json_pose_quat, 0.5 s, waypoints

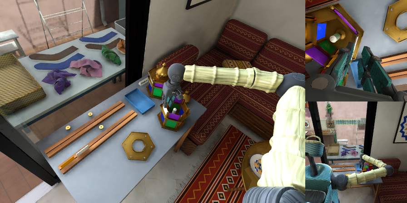R 626 -445 211, 0 0 -100, 40 92 0, 20. Base. Camera 278 83 948, 42 -48 -77, -63 -76 13
{"arm": {"position": [0.626, -0.445, 0.211], "rotation": [0.001, 0.206, 0.979, 0.001], "gripper": 0.020}, "base": [0.000, 0.000, 0.000]}

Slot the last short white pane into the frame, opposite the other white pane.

{"arm": {"position": [0.638, -0.381, 0.222], "rotation": [0.000, 0.268, 0.963, 0.000], "gripper": 0.023}}
